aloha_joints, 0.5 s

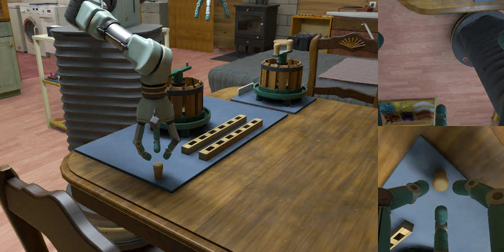R joints 88 70 -117 48 -93 81 -35, 414 -691 787, 0 0 -100, -97 23 0, 35, tips 0 -26 146, 22 13 147, -22 13 146. L joints 119 44 -99 116 -103 111 -55, 413 196 1044, 0 0 -100, 0 -100 0, 142, tips 0 82 147, 71 -41 147, -71 -41 147. Torso joints 310. Base. Camera 664 -1477 1186, -19 91 -37, 98 20 -1
[2.069, 0.769, -1.734, 2.023, -1.798, 1.932, -0.968, 1.00, 0.000, 0.082, 0.147, 0.071, -0.041, 0.147, -0.071, -0.041, 0.147, 1.543, 1.230, -2.046, 0.845, -1.629, 1.414, -0.619, 0.25, 0.000, -0.026, 0.146, 0.022, 0.013, 0.147, -0.022, 0.013, 0.146, 0.310, 0.000, 0.000, 0.000]

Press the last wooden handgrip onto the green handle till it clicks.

[2.069, 0.769, -1.734, 2.023, -1.798, 1.932, -0.968, 1.00, 0.000, 0.082, 0.147, 0.071, -0.041, 0.147, -0.071, -0.041, 0.147, 1.446, 1.199, -2.019, 0.794, -1.562, 1.350, -0.626, 0.18, 0.000, -0.025, 0.147, 0.020, 0.012, 0.147, -0.021, 0.012, 0.146, 0.310, 0.000, 0.000, 0.000]
